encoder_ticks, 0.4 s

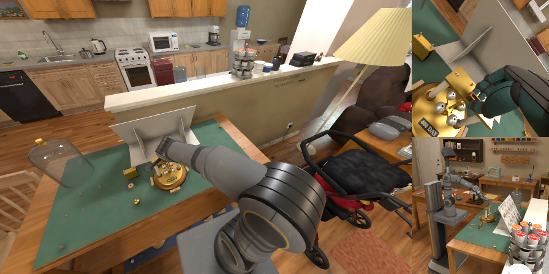R joints -13 -9 13 126 -28 24 39, 437 155 174, 10 -1 -100, 98 15 9, 7, tips 13 30 104, 20 51 105, 6 50 105. Torso joints 532. Base. Camera 16 129 659, 68 -27 -68, -37 -93 0
1904,1950,2196,3484,1730,2322,2490,7,13,30,104,20,51,105,6,50,105,532,0,0,2048

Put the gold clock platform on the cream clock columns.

1913,1960,2206,3496,1702,2303,2520,0,14,42,100,19,45,103,5,44,102,532,0,0,2048
